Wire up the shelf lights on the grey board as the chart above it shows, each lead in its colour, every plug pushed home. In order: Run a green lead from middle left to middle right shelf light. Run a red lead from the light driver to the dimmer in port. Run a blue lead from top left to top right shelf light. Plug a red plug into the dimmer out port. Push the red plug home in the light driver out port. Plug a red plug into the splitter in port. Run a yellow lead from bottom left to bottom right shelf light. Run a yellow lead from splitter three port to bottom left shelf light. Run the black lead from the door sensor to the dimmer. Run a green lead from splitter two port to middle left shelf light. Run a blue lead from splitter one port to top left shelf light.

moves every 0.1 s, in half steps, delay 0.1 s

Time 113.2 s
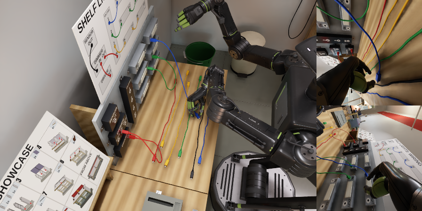C553 R517684505424565503465464413007t515531624i515563625m506543575r490540566l478539559e598719508 L538757431508574433600497509010t515471624i515435626m507456574r490460567l479461560e554693395

L496496485e493496493 B499493500
L493498483e491494491 B498492500
L491498480e490494488 B498491500
L493498479e488498486 B498490500
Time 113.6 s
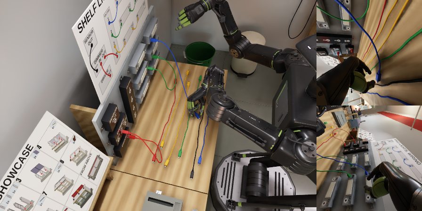C553 R519684508424565503465464413007t515531624i515563625m506543575r490540566l478539559e599719511 L538757431508574433600497509010t515471624i515435626m507456574r490460567l479461560e553692395

L492498476 B497488500
L490498476 B497487500
L488498474 B497487500
L486498471 B497486500
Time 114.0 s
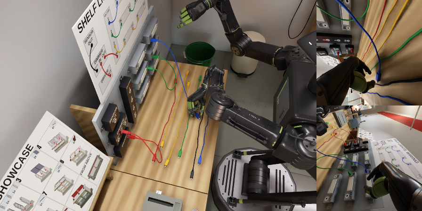C553 R521684513424565503465464413007t515531624i515563625m506543575r490540566l478539559e602719516 L538757431508574433600497509010t515471624i515435626m507456574r490460567l479461560e552691395

L487498470 B497485500
L487498470 B497485500
L487498470 B497484500
L487496470 B497484500
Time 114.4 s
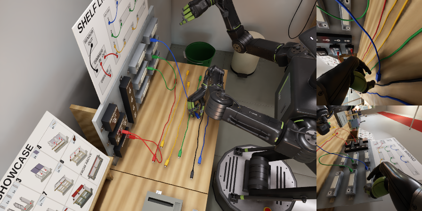C553 R524684518424565503465464413007t515531624i515563625m506543575r490540566l478539559e604719520 L538757431508574433600497509010t515471624i515435626m507456574r490460567l479461560e552690395

L487496470 B497484500
L485498469 B497484500
L485500469 B497484500
L487498470 B497485500
